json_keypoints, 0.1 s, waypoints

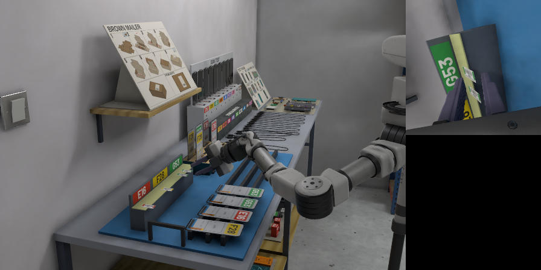R 831 -260 94, 79 -34 -50, -46 20 -87, 24. Camera 894 1137 632, -6 -96 -28, -100 6 -1
{"arm": {"points": [736.0, -218.8, 154.5, 841.3, -264.4, 113.3, 821.2, -255.7, 75.3]}}

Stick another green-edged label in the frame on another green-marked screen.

{"arm": {"points": [741.1, -221.0, 153.3, 846.4, -266.6, 112.1, 826.3, -257.8, 74.2]}}
